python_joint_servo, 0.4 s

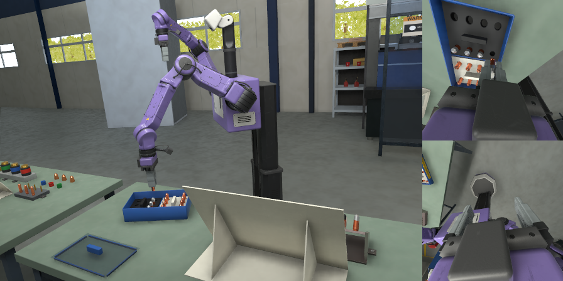R joints 170 40 55 88 35 -159 112, 353 -234 1441, 0 0 -100, 0 -100 0, 94. L joints 129 -11 -21 99 49 -46 -39, 506 322 956, -1 0 -100, -27 -96 0, 13. Torso joints 833. Base. Camera 481 1618 1478, -17 -95 -27, -98 20 -8
right.servo_j([2.966, 0.705, 0.960, 1.535, 0.604, -2.769, 1.947])
right.gripper.move(0.094)
left.servo_j([2.254, -0.192, -0.359, 1.726, 0.851, -0.810, -0.675])
left.gripper.move(0.013)
torso.move(0.833)
base.move(0.000, 0.000, 0.000)

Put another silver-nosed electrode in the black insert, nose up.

left.servo_j([2.224, -0.175, -0.348, 1.729, 0.853, -0.754, -0.712])
left.gripper.move(0.000)
